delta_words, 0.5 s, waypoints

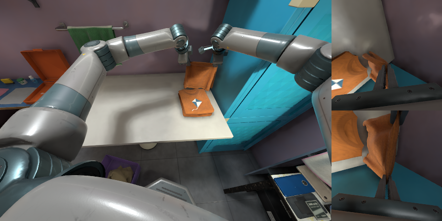R 322 360 686, 32 77 56, 8 -61 79, 8. L 149 361 703, 38 75 54, 7 -61 79, 7. Base. Head 18 50. Camera 569, 0 77 64, 100 0 0

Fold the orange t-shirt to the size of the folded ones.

R near 3 tipaway 0 close 1 L left 1 near 4 tipaway 0 close 2 B500500500
